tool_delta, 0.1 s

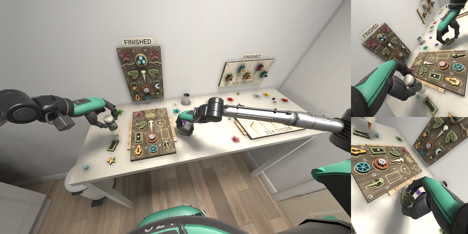R 50 447 345, -1 100 -2, -62 1 78, 42, tips 15 18 125, 24 75 126, 7 75 125, -10 41 60, -22 40 55. L -252 339 304, 9 98 16, -47 19 -86, 28, tips 16 -25 124, 24 -68 125, 6 -68 125, -10 -43 56, -22 -42 51. Base. Head -12 42. Camera 499, 1 72 69, 100 -1 0

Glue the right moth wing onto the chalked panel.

R515539499499499518485t501505500i500497500m500498500r500500500l500500500 L494504498500500500485t499491498i499503500m500504499r500500500l501501501 B500500500 E500499
